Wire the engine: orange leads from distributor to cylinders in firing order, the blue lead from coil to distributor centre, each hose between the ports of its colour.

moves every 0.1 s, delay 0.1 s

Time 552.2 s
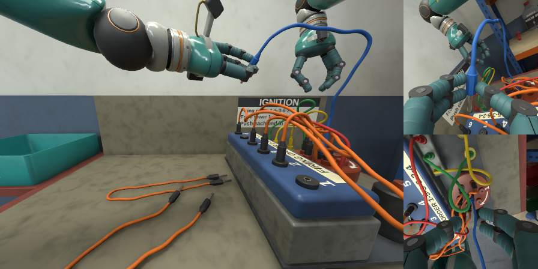C514 R580491347506597475596488476022t500480645i512519647m488519646e580448288 L523482333587501549538562431009t500514645i512488647m488488646e410454276 E496513

R495496502502499500500
R488490504504497501500i500502500
R477480507508494503500t500499500
R467472510511492505500m500501500
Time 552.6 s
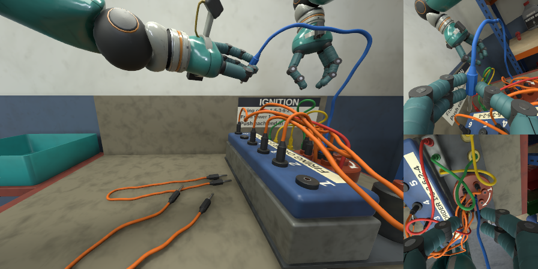C514 R577488349505598480597490478027t500477645i512521647m488521646e580447288 L523482333587501549538562431009t500514645i512488647m488488646e410455276 E496513

R458466507514489507500
R451464501516487509500
R450467491517486512500
R452472481516486515500
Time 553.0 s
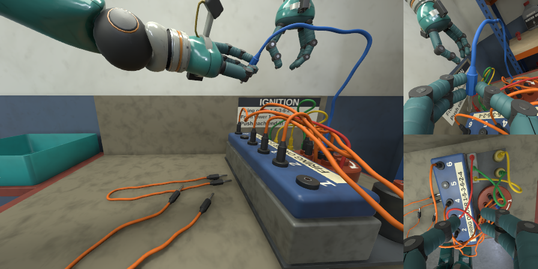C514 R558474351496600501600504495027t500477646i512521647m488521646e582438284 L523482333587501549538562431009t500514645i512488647m488488646e410455276 E496513

R456477476515487516500e536488476
R460481475514488515500
R467485478512490513500 Li500510496m500511496
R478492484508493509500
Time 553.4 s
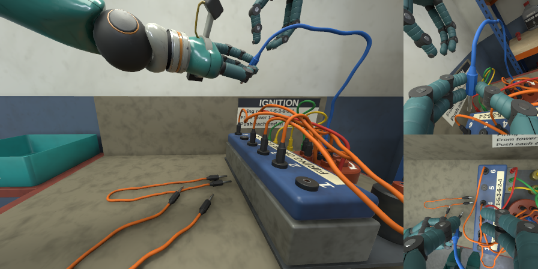C514 R537464341471593522595525519027t500477646i512521647m488522646e598433273 L523483333587501549538562431009t500514645i512488647m488488646e410455276 E496513

R488495492505496505500
R495498497
hold
hold
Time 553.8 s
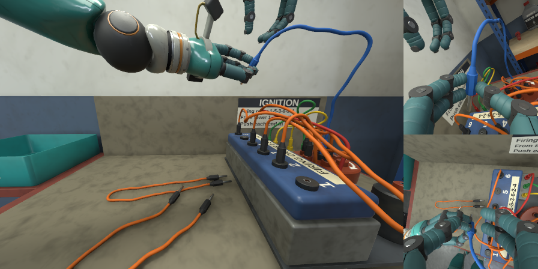C514 R534463339466591525593528523027t500477646i512521647m488522646e601433271 L523483333587501549538562431009t500514645i512488647m488487646e410455276 E496513

hold
R499507495500499500500
R498514488501498498500
R497521482501498497500
R495525480502497496500
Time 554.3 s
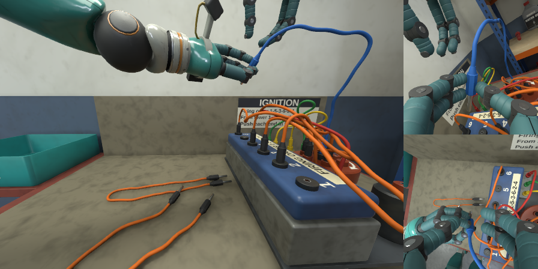C514 R533467335467591525593527525027t500477646i512521647m488522646e603434270 L523483333587501549538562431009t500514645i512488647m488487646e410455276 E496513

R495526482502497496500
R495523486501498497500
R495519493
R496514499
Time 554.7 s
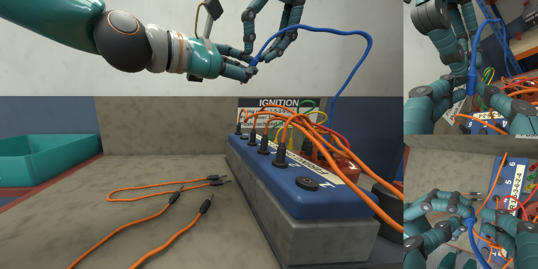C514 R531477328471592526593521529027t500477646i512521647m488522646e606436269 L523483333587501549538562431009t500514645i512488647m488487646e410455276 E496513

R497508501500499500500
hold
hold
hold
hold
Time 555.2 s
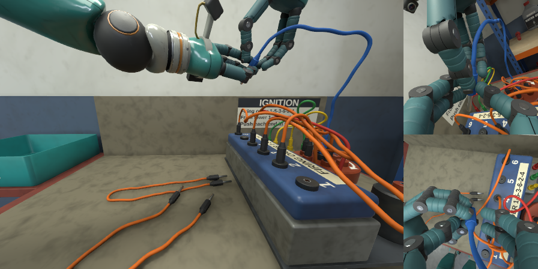C514 R530480329471592526593521530027t500477646i512521647m488522646e606437269 L523483333587501549538562431009t500514645i512488647m488487646e410455276 E496513

R500499501t500504500i500496500m500496500
Rt500505500i500495500
R500499500t500505500i500495500m500496500
Rt500505500i500495500m500495500
Rt500505500i500495500
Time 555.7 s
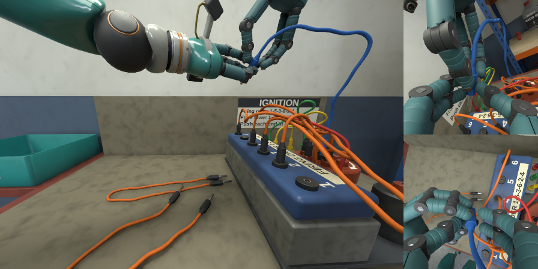C514 R530480329471592526593521530019t500481645i512517647m488518646e606437270 L523483333587501549538562431009t500514645i512488647m488487646e410455276 E496513

Rt500505500i500495500m500495500
Rt500505500i500495500m500495500
Rt500501500i500495500m500495500
Ri500494500m500495500
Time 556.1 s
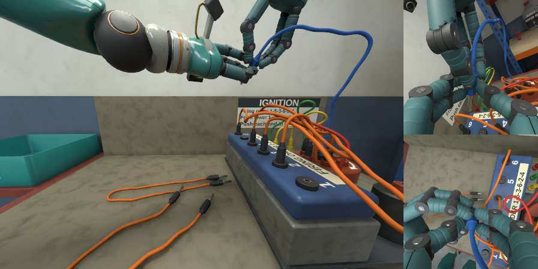C514 R530480329471592526593521530010t500486646i512513647m488513646e606437269 L523483333587501549538562431009t500514645i512488647m488487646e410455276 E496513

Ri500494499m500499500
Ri500493499m500501500
Rt500508497i500495497m500496498
Rt500516493i500489494m500489495
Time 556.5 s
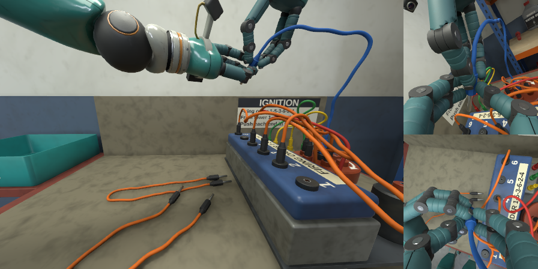C514 R530480329471592526593521530009t500484646i512510648m488511647e606437269 L523483333587501549538562431009t500514645i512488647m488487646e410455276 E496513

Rt500523489i500483491m500483493
Rt500523488i500481491m500483492
Rt500517492i500485493m500486494
Rt500516493
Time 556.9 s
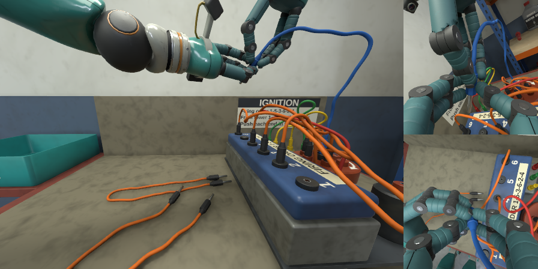C514 R530480329471592526593521530004t500488645i512509647m488510646e606437269 L523483333587501549538562431009t500514645i512488647m488487646e410455276 E496513

Rt500516492m500487494
hold
R499498500
hold
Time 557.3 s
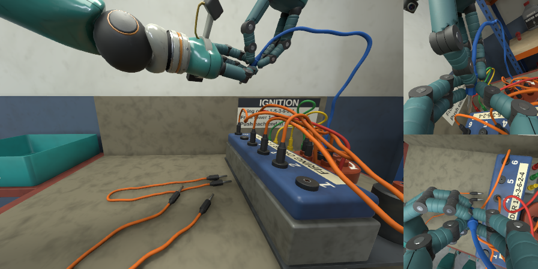C514 R530480329471592526593521530004t500488645i512510647m488510646e606437269 L523483333587501549538562431009t500514645i512488647m488487646e410455276 E496513

hold
hold
Rt500518491i500484493m500486494 Lt500489495i500509496m500509497
Rt500516492i500485493 Lt500496499i500503499m500503499
Lt500501500i500499500m500499500
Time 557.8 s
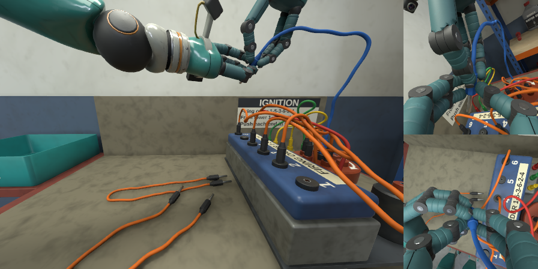C514 R530480329471592526593521530004t500488645i512510647m488510646e606437270 L523483333587501549538562431010t500514645i512487647m488487647e410455276 E496513

Rt500517492i500484493 Lt500502500i500498500m500498500
Rt500520490i500482492m500483493 Lt500504500i500497500m500497500
R500500499t500522488i500481490m500482491 Lt500504500i500496500m500497500
Rt500521489i500481491m500482492 L501500500t500506500i500493500m500494500
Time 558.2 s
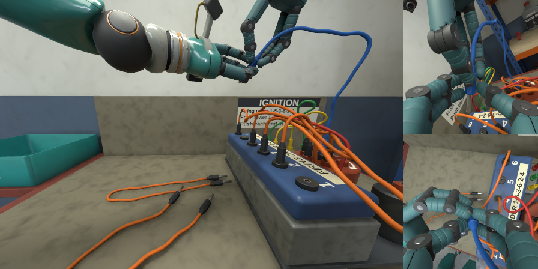C514 R530479329471592526593521530004t500489644i512509647m488511647e606437269 L523483333587501549538562431017t500518646i512484647m488484647e410455276 E496513

Rt500516493i500486494m500486494 Li500493500
Li500493500m500497500
Li500498500
Rt500516492 L499500500i500501500
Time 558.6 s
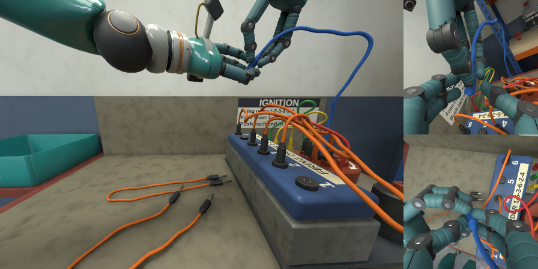C514 R530479329470592526593521530004t500489645i512509647m488511647e606437269 L524483333587501549538562431026t500522646i512477647m488479647e410455276 E496513

L492500496
L484499491
L480499489
L480500489
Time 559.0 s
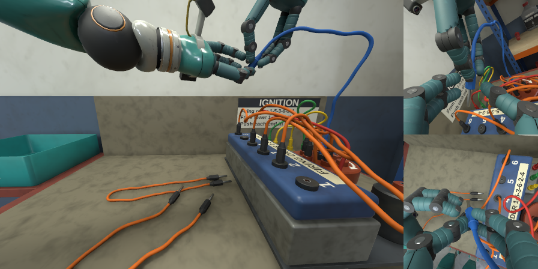C514 R530480329471592526593521530004t500489645i512509647m488511647e606437269 L519483330587501549538562431026t500522646i512479647m488479647e406455274 E496513

L487500493
hold
hold
hold
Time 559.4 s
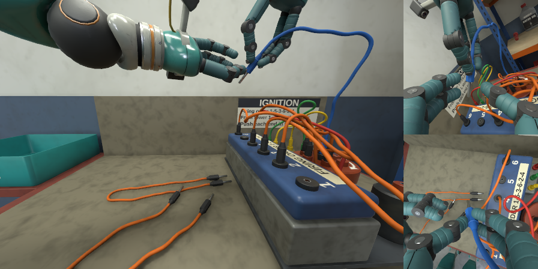C514 R530480329471592526593521530004t500489645i512509647m488511647e606437269 L515483328587501549538562431026t500522646i512479647m488479647e401455271 E496513

R504499501497504500500 L496502497501500502500t500499500i500501500m500501500
R509497503494509499500e496493499 L491504495502500505500
R515496506491515498500e494491499 L491510495506501513500
R521494508489521497500e493495502 L493517495509502521500
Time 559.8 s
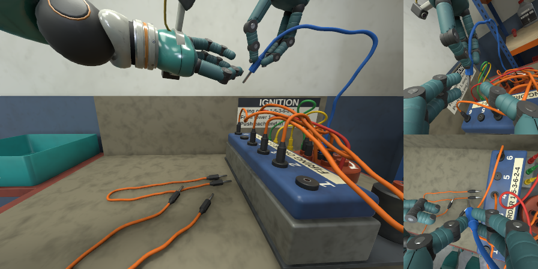C514 R533479330473594523595522520004t500489645i512509647m488511647e606435269 L512484326587505549534566433024t500521645i512479647m488480647e400453270 E496513

R529493510487528496500e491494503 L495522495511504528500
R533494511485532495500 L495528495512506532500
R536495511485534494500 L494530496512509534500
R538494510488535493500 L494528497512511534500
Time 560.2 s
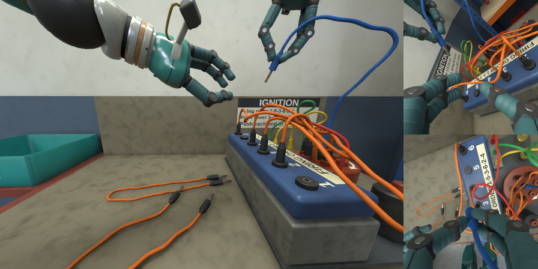C514 R546476334486598511595516475004t500489645i512509647m488511647e602433271 L510495324582533546498583444024t500521645i512480647m488480647e406438267 E496513

R541497507490536494500 L495528496511514533500
R545499506492537495500t500517491i500484493m500485493 L496528496510516533500
R548502504495537496500 L496528497509518532500
R551504501497538496500 L497527497507520531500
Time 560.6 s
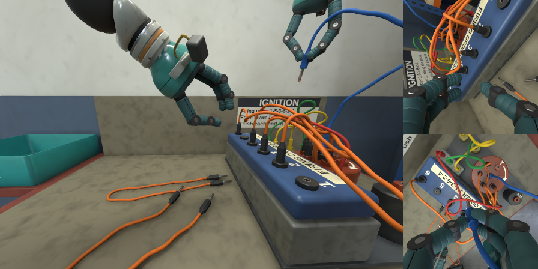C514 R564475336498600501569503427004t500489645i512509647m488511647e600432272 L508508322567564537447576463024t500521645i512480647m488480647e419426266 E496513

R554507495498538498500e522501484 L497527497505521530500e518511513
R553510488499537499500 L497528497504523529500e523513515
R544514473500531500500 L498527497502525527500e525516516
R533519458500524499500 L498529496499526527500
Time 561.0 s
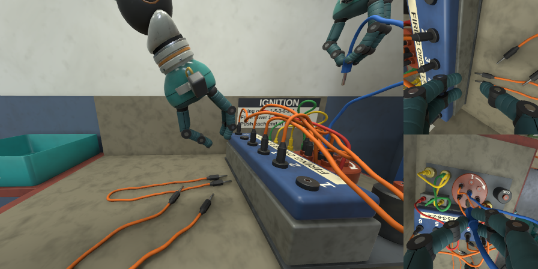C514 R587479333500600499521499402004t500489645i512509647m488511647e609433265 L507520321543587524411546492024t500521645i512480647m488480647e427430271 E496513

R516518449501514499500 L498526497497527525500
R503518446500506500500t500519490i500483491m500483492 L498527496496527523500
R497517451t500522488i500481490m500481491 L498525497495524520500
R496514459i500480490m500480491 L498520498495520516500e530518507
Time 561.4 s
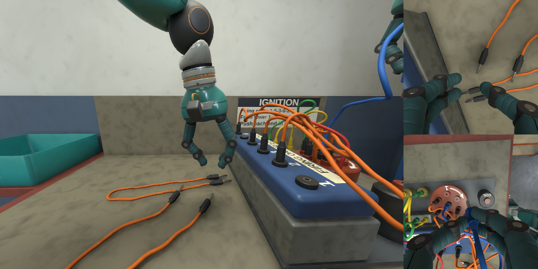C514 R593488309500600500502500400003t500489645i512509647m488511647e628440244 L505534319512599506405509531024t500521645i512480647m488480647e443442280 E496513

R496510471 L499514499495514511500
R497506481 L499509499497509507500
R499504491 L499506499
L499501500500501501500
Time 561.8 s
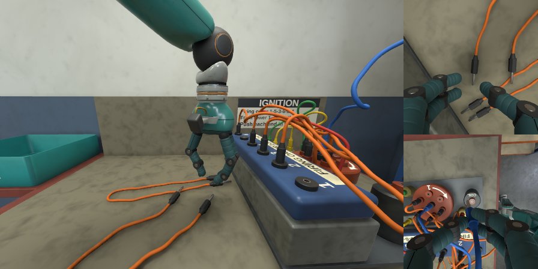C514 R591492300500600500502500400003t500489645i512509647m488510647e631442238 L505539318501600500411500545024t500521645i512480647m488480647e449447281 E496513

hold
L500500500
hold
R498501500499500502500 L500503500i500501500
R496503501497500505500 L499511500
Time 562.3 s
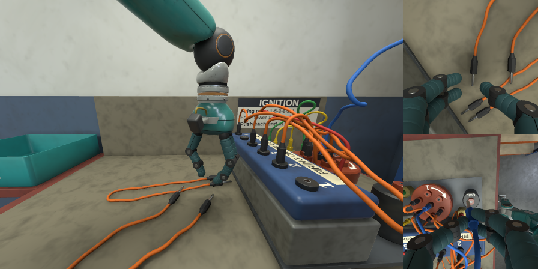C514 R591491299500600499503499400003t500489645i512509647m488510647e632443238 L505539318500600500411500545024t500521645i512480647m488480647e449447281 E496513

R493507502494499510500 L497520501
R489514502491499517500 L496529501
R489524502491499518500 L497532501e504516505
R492536501493499514500e500506505 L498530500
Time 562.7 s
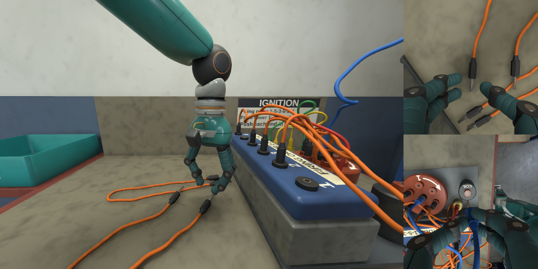C514 R588495300485599491504492400003t500489645i512509647m488510647e631444239 L504547318500600500411500545023t500521645i512480647m488480647e450452282 E496513

R495541500496499508500 L500523500501500500500
R497538500 L500517500
R499534500500500501500 L500513499
R500525500 L500507500
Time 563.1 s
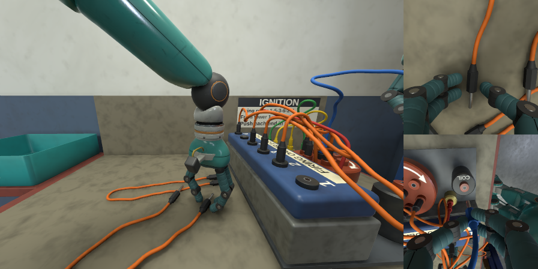C514 R585510300472595484507485401003t500489645i512509647m488510647e631446242 L503557318500600501411500545023t500521645i512481647m488480647e452457284 E496513

R501515500
Lt500499500
hold
Li500499500
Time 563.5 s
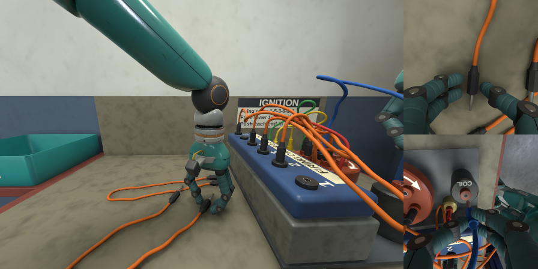C514 R585518300472595484507485401003t500489645i512509647m488510647e632447243 L503557318500600501411500545023t500521645i512481646m488481646e452458284 E496513

Lm500499501
Li500498501
hold
R500500503
Lt500498500
Lm500498501
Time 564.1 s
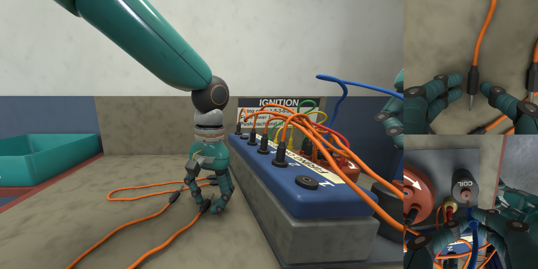C514 R585518300472595484507485401003t500489645i512509647m488510647e631447243 L503557318500600501411500545023t500521645i512481646m488481646e452458284 E496513

Li500498501
hold
Lt500496500i500502501m500502501
R503503501 L499504500t500495500i500504500m500504500
R505506500 L499503499
R504508500 Lt500495500i500505500m500505500
R501509500 Lt500495500i500505500
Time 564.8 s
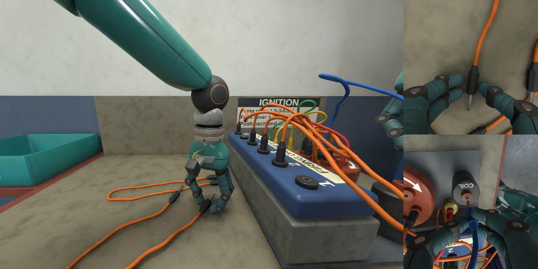C514 R586519300472595484507485401003t500489645i512509647m488510647e632447243 L503557318500600501411500545017t500517645i512483646m488483646e451457284 E496513

R500510500 L499503499t500495500m500504500
R500510501 Lt500497500i500505500m500505500
R500510500 Lt500497499i500502500m500502500
R500510500 Lt500492497i500506498m500505498
